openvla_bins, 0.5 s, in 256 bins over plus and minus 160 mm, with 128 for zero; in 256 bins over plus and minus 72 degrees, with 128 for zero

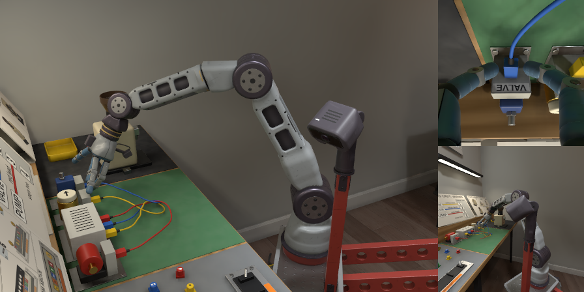R -394 102 1319, -49 86 13, 45 38 -81, 29, tips 18 -22 146, 18 23 147, -18 102 129, -18 -102 129. Base. Camera 698, -1 -91 -42

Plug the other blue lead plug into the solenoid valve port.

172 98 93 128 128 128 123 128 120 129 128 130 128 128 102 135 128 154 135 128 128 128
